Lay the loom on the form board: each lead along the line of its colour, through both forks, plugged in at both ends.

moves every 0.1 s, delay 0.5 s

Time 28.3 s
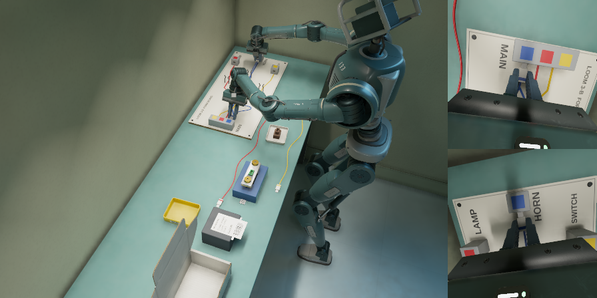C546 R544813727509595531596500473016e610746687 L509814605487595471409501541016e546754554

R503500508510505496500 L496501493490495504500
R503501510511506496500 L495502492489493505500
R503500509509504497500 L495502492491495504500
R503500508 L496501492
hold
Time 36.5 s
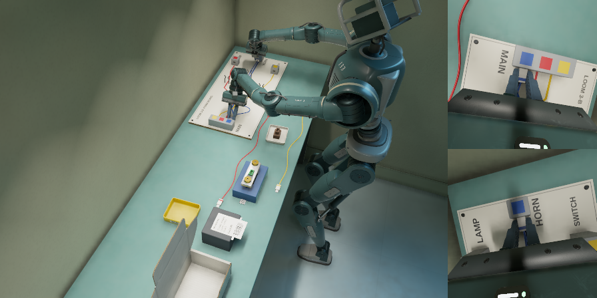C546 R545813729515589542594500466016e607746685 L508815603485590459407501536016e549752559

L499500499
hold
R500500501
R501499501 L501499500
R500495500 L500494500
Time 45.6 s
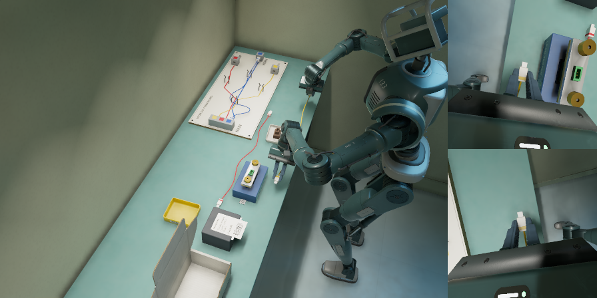C546 R606805644514590542594502466016e656746669 L553806508482590460408498538016e574736459

R484490506496501508500 L451489520509508506500
R483493506495500509500 L450493521510508507500
R484497505495500508500 L451496521510508507500
R484500505495500508500 L452499521510508507500
R485500504496501507500 L456500519509508506500
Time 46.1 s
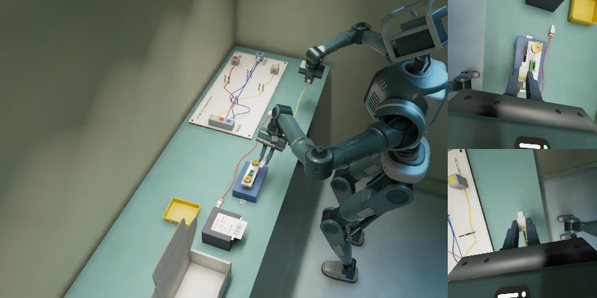C546 R601789646506593536594507465016e658739672 L537789514473592472412487545016e573728458

R489500503497501506500 L467501514507506505500
R493500502498500504500 L478500509505504503500
R497500502 L488501504
L495501500500500501500
R501501501
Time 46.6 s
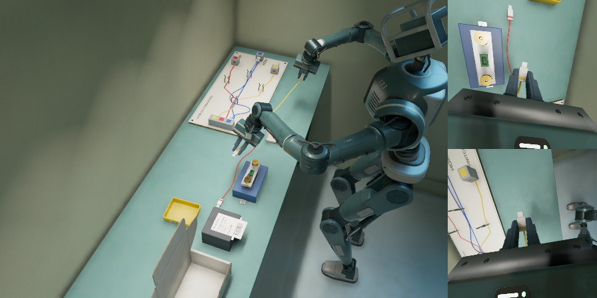C546 R592786649493596528591518463016e661738673 L511786525460591493421469553016e571728464

hold
B501500499
B509499490
B522497475
B537494457
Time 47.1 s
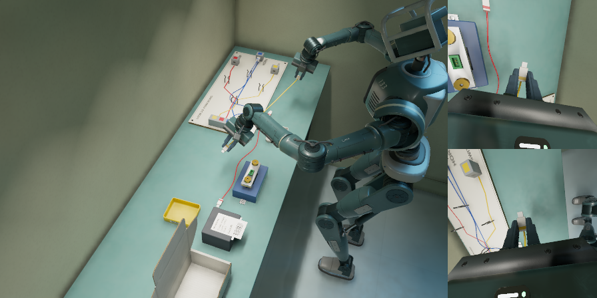C546 R589786649488596525590521463016e662738673 L502786529456590501425463555016e569730467

B548492444
B555491436
B557491433
B553492438
B543493449
B530495464
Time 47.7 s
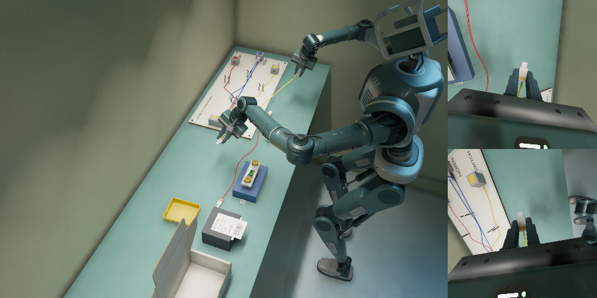C546 R590786659489596526587521457016e664738678 L495785544456590504429462560016e557730479

B515498482
hold
hold
hold
hold
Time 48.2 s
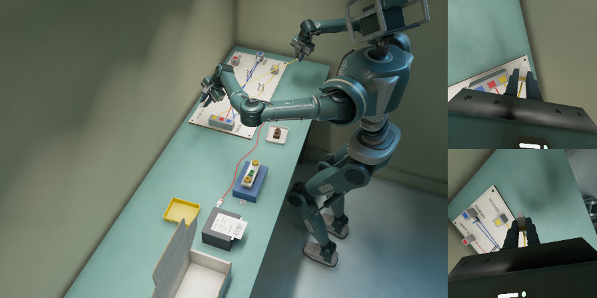C546 R594787692496596527576521438016e671738693 L476786602458590513445463575016e523730523

hold
hold
R499505501501500499500 L499506501
R498513503502500498500 L497514503499499502500
R497523505503501496500 L493526505497499503500
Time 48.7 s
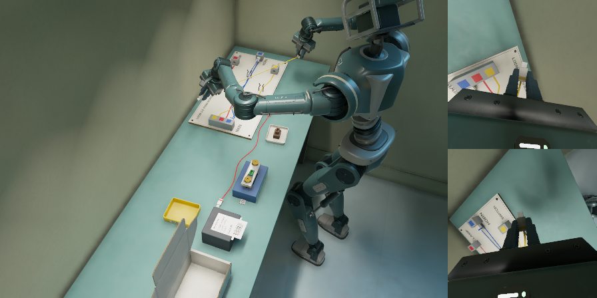C546 R596786695496596527574521436016e673738695 L475785609458590515447463576016e519730529

R497530506504501495500 L492534507497499503500
R497533506504501494500 L492535506496499503500
R499531505503500494500 L494532504496499502500
R500528503501500495500 L496528502496499501500
R502526501499500496500 L498525500496499499500
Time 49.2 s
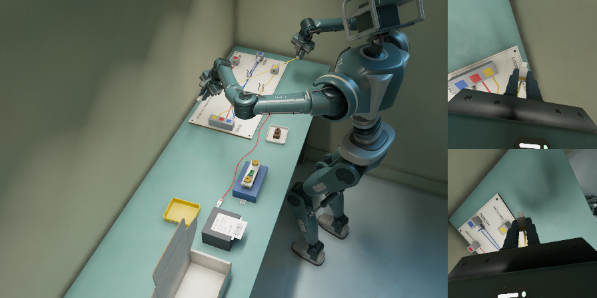C546 R595789696497596528574521436016e672739695 L474788610458589514447463576016e519731531

R502524501498500496500 L499522498496499498500
R502523500497500496500 L500520497496500498500
R502520499497500497500 L500518498497500498500
R501516499498500497500 L499515498497499499500
R500510499 L499509498
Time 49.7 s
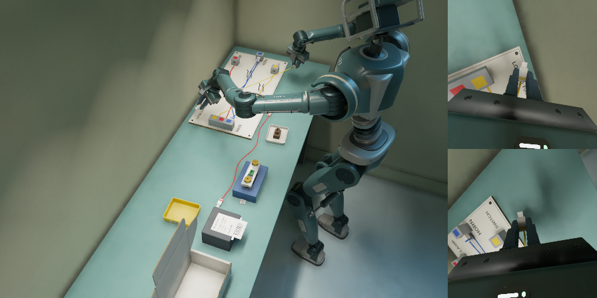C546 R593804698506594533575518436016e665745693 L471804614455589508447466578016e520738540

R499505499 L499504498499500500500
R499501498
R498500498
R497500498
R497500498 L500500500
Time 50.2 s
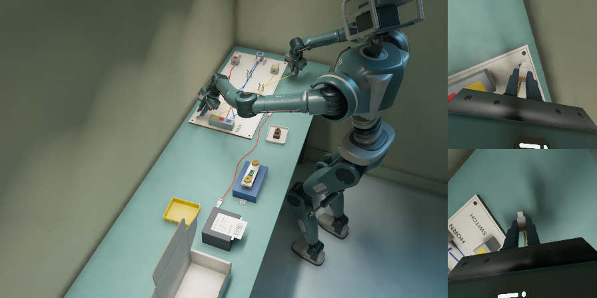C546 R593815698511595528576511435016e662750692 L471814613458591503446472579016e522743546

R497500497 L501500501
R495500497 L502500502499499499500
R490500495500498499500 L505500504498495498500
R485499492501496498500 L509499507497491498500
R480498488501493497500 L513499510495487497500
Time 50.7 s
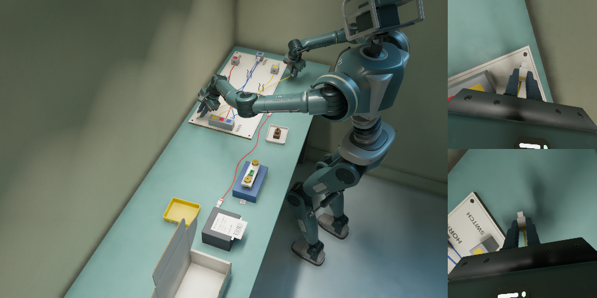C546 R592816697512595528576510435016e660750691 L471815613458591502446473580016e522743546

R477497487502492496500e472497494 L516498512493485496500
R475498486502491496500 L518498513493484496500
R475498488501491496500 L519499511493483496500
R475498493500489496500 L522499506494483495500
R474497498499487497500 L525499501495483494500
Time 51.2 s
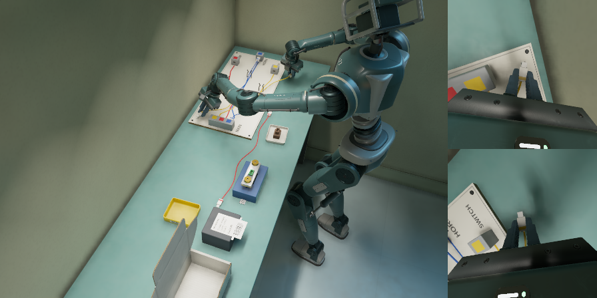C546 R588816695512595529577509437016e655751690 L473815614460591497440476576016e523743550

R475497503498486498500 L524500494496484494500
R477498507497486499500 L524501490498487494500
R481499510496489499500 L519501489500492495500
R486498510497492500500 L512500490501497495500
R492498508 L505500492502500497500
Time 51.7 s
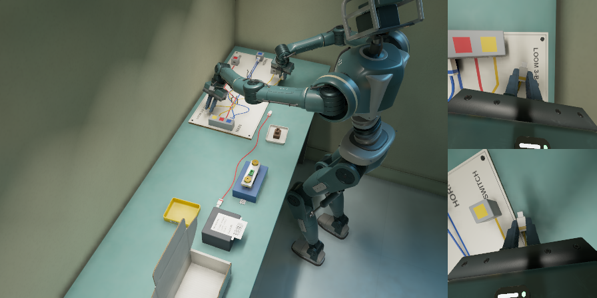C546 R575814689514593534587504452016e641750686 L483814620472593475419490557016e531744569

R497500506 L502500494502502498500
R500500504500500500500 L500500496
L499500498
R501500502 L499500499
L499500499
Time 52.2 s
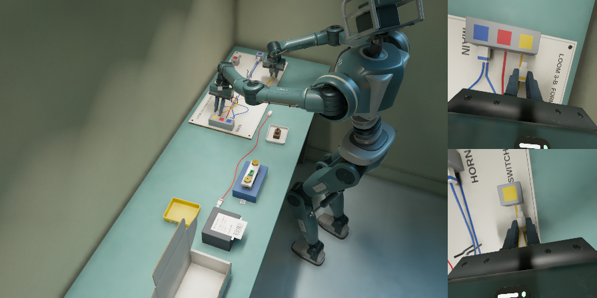C546 R564813692510594531596500472016e633748682 L493814616486594469409500541016e529745566

R501500501
hold
hold
hold
R499500502 L499500499
